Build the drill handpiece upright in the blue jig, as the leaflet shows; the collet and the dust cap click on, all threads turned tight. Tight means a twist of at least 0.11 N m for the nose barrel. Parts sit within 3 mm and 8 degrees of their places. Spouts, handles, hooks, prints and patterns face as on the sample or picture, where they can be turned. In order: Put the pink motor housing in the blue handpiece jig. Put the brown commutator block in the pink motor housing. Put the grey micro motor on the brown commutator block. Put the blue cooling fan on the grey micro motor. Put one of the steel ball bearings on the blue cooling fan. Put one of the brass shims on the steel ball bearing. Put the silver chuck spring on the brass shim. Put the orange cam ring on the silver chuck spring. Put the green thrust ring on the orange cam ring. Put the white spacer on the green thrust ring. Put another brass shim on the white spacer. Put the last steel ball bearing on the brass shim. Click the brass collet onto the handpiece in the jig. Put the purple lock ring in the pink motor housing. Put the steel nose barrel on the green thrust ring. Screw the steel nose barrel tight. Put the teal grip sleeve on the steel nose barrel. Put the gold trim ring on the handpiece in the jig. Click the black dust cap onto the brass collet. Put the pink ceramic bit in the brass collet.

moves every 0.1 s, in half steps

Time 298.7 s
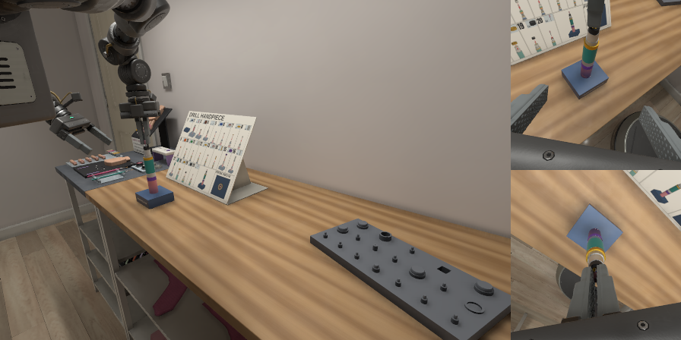C519 R405550476501600493599499511006e434460430 L372550471574568499499500400110e273468446

hold
hold
R500498500
R500488500
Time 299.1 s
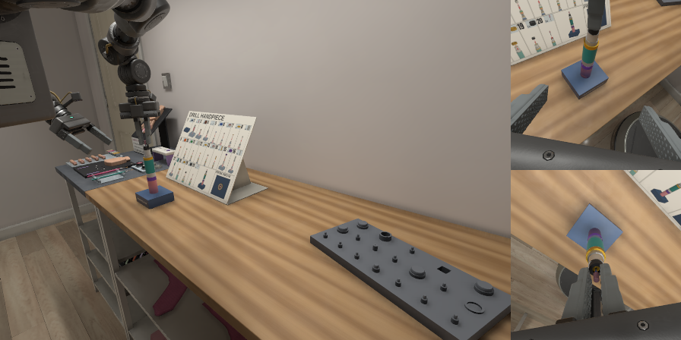C519 R405550476502600493599499511012e434460430 L372549471574568499499500400110e273468446

R502474500
R504454494
R513444484500498500540
R528448461502492502540e576442493
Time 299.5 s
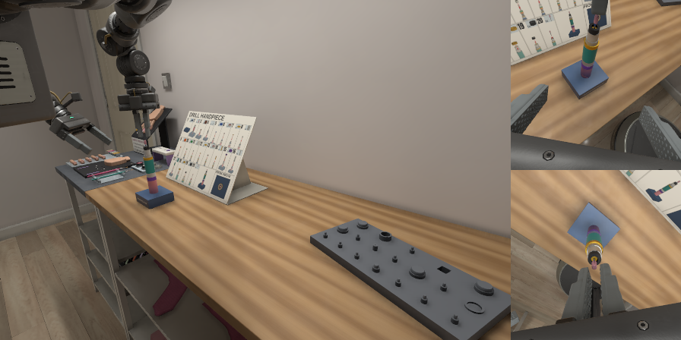C519 R406542475502600493599499511012e437454430 L372549471574568499499500400110e273468446

R544464440506488502540
R557478424508486502540
R559488420506486502532
R549494434504488502500
